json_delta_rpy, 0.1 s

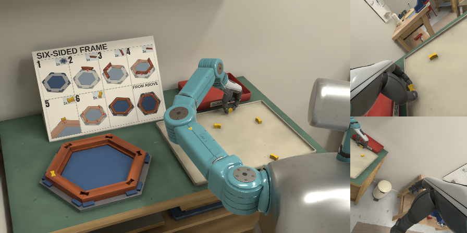R 371 -333 300, 0 0 -100, 100 0 0, 96, tips 15 -12 123, 21 106 124, 4 106 125. L 699 177 24, 0 0 -100, -61 79 0, 10, tips 15 -29 124, 16 -63 125, 7 -44 69. Base. Camera -648 448 891, 83 -4 -56, -3 -100 3

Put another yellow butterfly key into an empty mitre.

{"left": {"position": {"x": -5.5, "y": 4.5, "z": 7.1}, "grip": 0.00, "middle": {"middle_x": 0.0, "middle_y": -0.1, "middle_z": -1.1}}}
